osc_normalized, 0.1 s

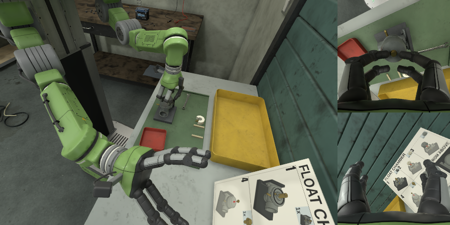R 671 -357 293, 99 -1 11, 9 -59 -80, 126, tips 18 -74 147, 18 74 147, -18 74 147, -18 -74 147. L 461 32 118, 0 1 -100, 18 98 0, 17, tips 18 17 131, 18 -16 130, -18 -16 131, -18 16 130. Base. Camera 657 -460 591, -26 64 -72, 90 43 7

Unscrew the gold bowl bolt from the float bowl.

[0.000, 0.000, 0.000, 0.000, 0.000, 0.000, -1.00, 0.000, 0.000, 0.000, 0.000, 0.000, 0.000, 0.000, 0.000, 0.000, 0.000, 0.000, 0.000, -0.014, -0.021, -0.002, 0.001, 0.001, -0.342, 0.73, 0.000, 0.000, 0.000, 0.000, 0.000, 0.000, 0.000, 0.000, 0.000, 0.000, 0.000, 0.000, 0.000, 0.000, 0.000]
